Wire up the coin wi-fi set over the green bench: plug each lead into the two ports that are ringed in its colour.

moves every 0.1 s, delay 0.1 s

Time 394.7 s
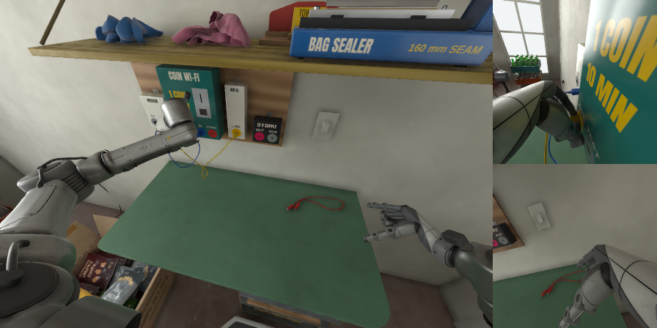C542 R587618320437567540554500584073t509491633i516612634m507547580r489543571e652554213 L425602416513579559598497483003t517464621i520437622m507452568r489453560e383586325 E513542

L500501502500500500500t502479492
Lt502479492
Lt502479492
Lt502479492
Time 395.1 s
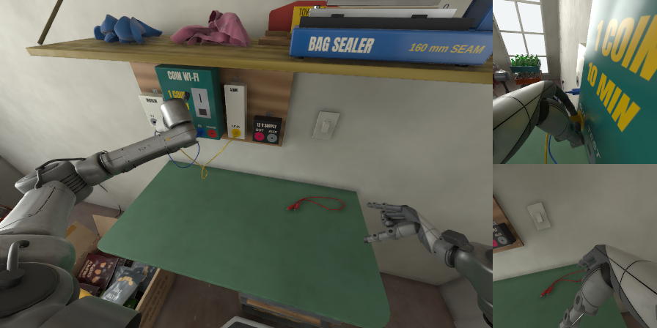C542 R587619319437567540554500584074t509490633i516613634m507547580r489543571e652554212 L425602415512579560598498483003t517464621i520437622m507452568r489453560e382586323 E513542

L499500499500500500500t502479492
Lt502479492
Lt502479492
Lt502479492
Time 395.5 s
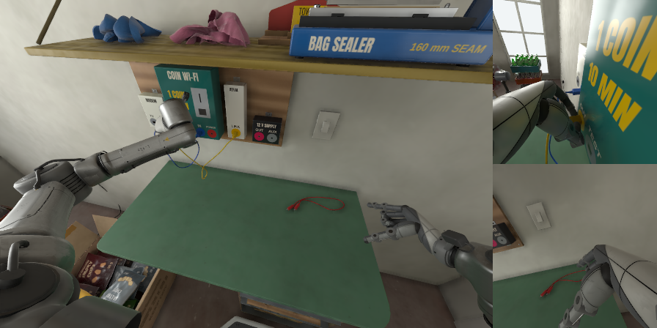C542 R587619319437567540554500584074t509490633i516613634m507547580r489543571e652554212 L424602414512579560599498483003t517464621i520438623m507452568r489453560e381586322 E513542

Lt502479492
L499499499t502479492
Lt502479492
Lt502479492
Lt502479492
